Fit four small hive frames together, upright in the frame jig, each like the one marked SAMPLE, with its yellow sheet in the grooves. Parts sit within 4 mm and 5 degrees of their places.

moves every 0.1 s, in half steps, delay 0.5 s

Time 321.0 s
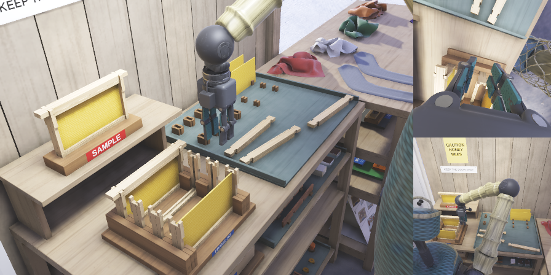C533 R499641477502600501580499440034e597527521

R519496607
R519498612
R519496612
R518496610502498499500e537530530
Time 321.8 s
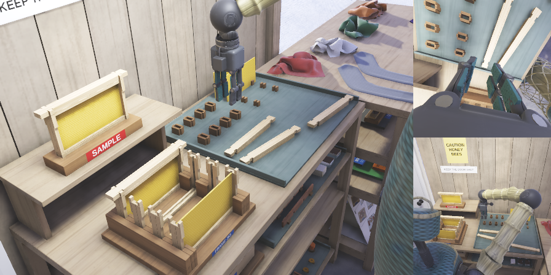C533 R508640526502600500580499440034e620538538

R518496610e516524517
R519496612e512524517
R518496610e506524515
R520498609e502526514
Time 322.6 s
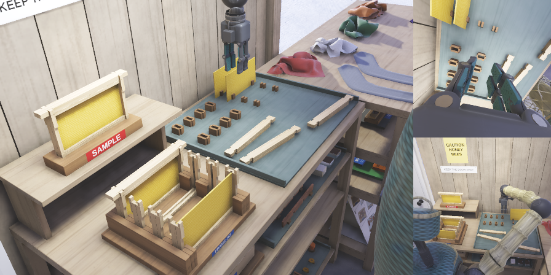C533 R517638574502600500581498441034e629551548

R515530598e474540516
R511544574e478538514
R506552543e483532512
R500544515e491520509
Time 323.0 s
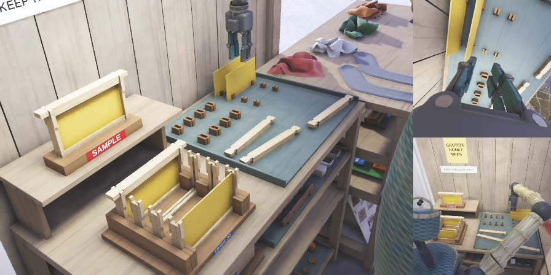C533 R521638598502600499581498441034e627558551

R498530501e495510504
R498514496e499504503
R499506498502500499500e500504500
hold
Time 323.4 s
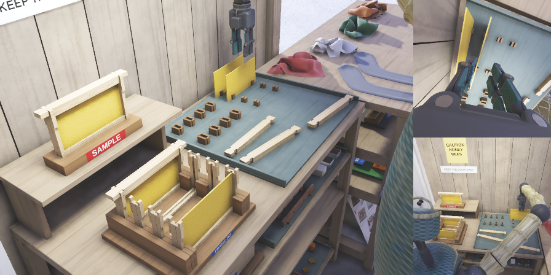C533 R524646617502600499581497441034e623566554

hold
hold
hold
hold
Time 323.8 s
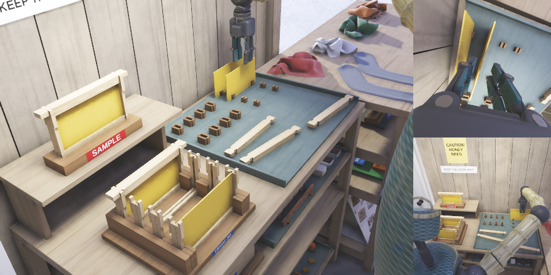C533 R524652618502600500581498441034e622568555

R499508498
R498518496
R498532496
R499540498
R500536500
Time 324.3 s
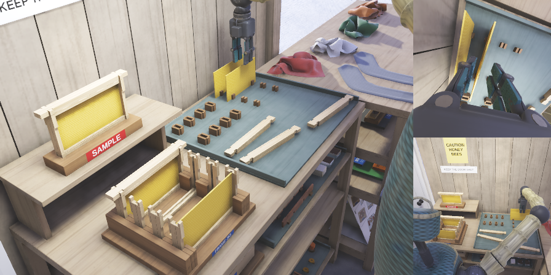C533 R524652618503600500581498441034e622568555

R499524498
R499512498
hold
hold
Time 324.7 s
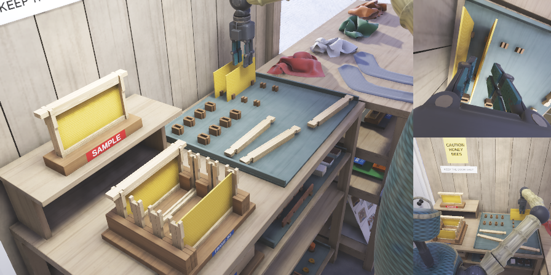C533 R524658618503600500581498441034e621570556

R501498497500500500466
hold
hold
hold
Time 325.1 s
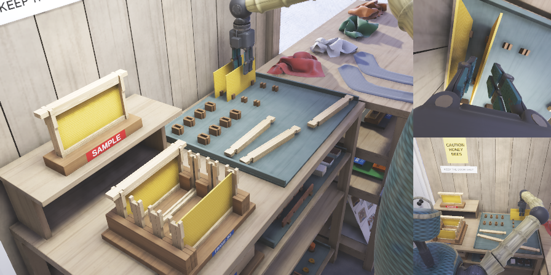C533 R524662618503600500581498441034e621571556

hold
hold
R499486498
R499470498
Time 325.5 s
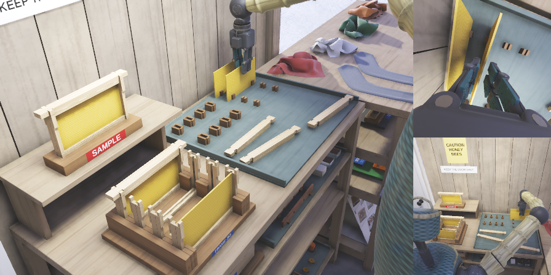C533 R524662618503600500581498441002e621571556

R498442496e508480494
R498422490e511472491
R493410470e513460485
R488410448e514454483
R479428424e515452480
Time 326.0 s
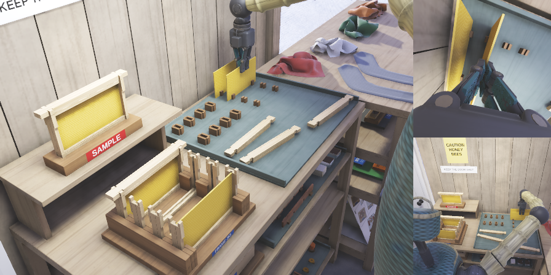C533 R524660618503600500581498441002e621570556

R475450404e513456481
R474472396e510464483
R471482395e505468482
R472486392e501468482
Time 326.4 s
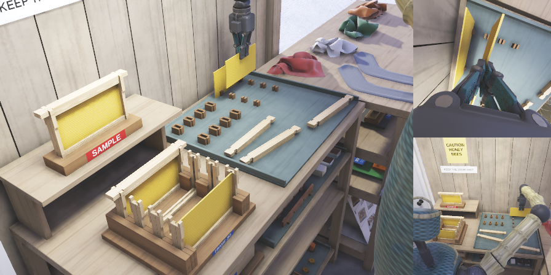C533 R523642612502600501581498441002e625562553

R472486392e496468482
R473486389498500501500e495470483
R473488389e489470481
R471486390e486470478
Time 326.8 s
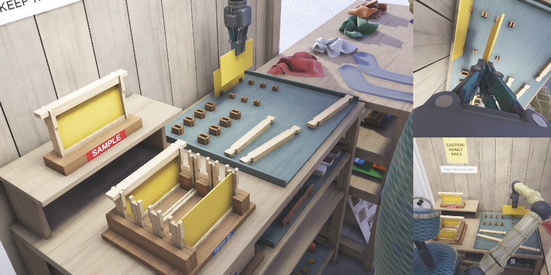C533 R518635591503600501581499441002e627553549

R472486392e481470478
R472486392e477470477
R472486392e474470476
R474486391e471472474
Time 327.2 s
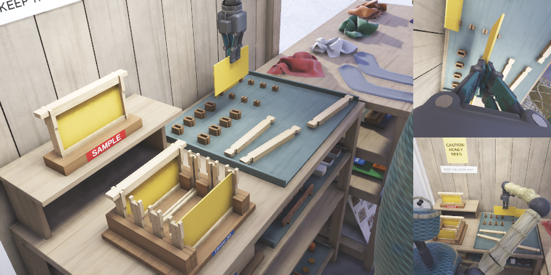C533 R512632568502600501581499441002e626546545

R471486390e470470472
R472486392e467470469
R474486391e464470468
R474486391e463472466
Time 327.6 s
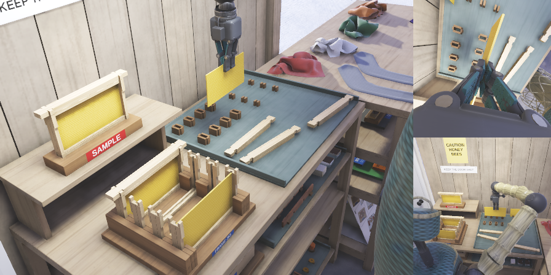C533 R506629545502600501581499441002e621539539

R473486394e460472463
R473486394e459474461
R473486394e456474460
R472486392e455474457
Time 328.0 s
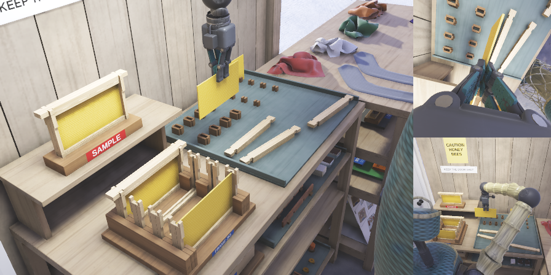C533 R500626522502600502581499441002e614533532

R472486392e454476455
R472486392e455478452
R475488393e454478450
R474488396e453480449
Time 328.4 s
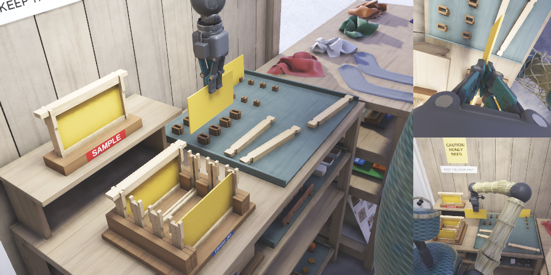C533 R495623499502600502581499441002e604526523

R474488396e452482447
R473490394e452484445
R473492394498502501500e451488443
R474500398e451492443
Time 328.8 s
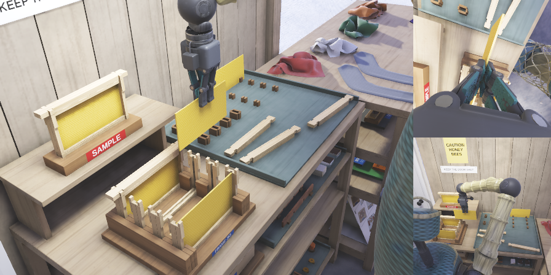C533 R489621475502600502581499441002e594521512

R478510405e452496447
R484526435e460502463
R491538465e470508481
R497536488e481510495
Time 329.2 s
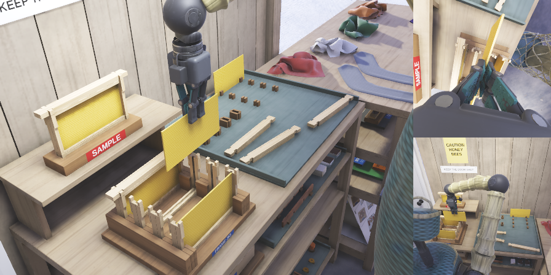C533 R483618453502600502580499441002e583517500

R499528498e487508501
R500516500e495506502
Re498502501
R500500500
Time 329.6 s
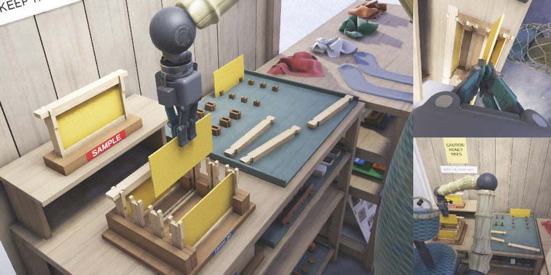C533 R479624437502600502580499440002e574517491

hold
hold
hold
R502502499
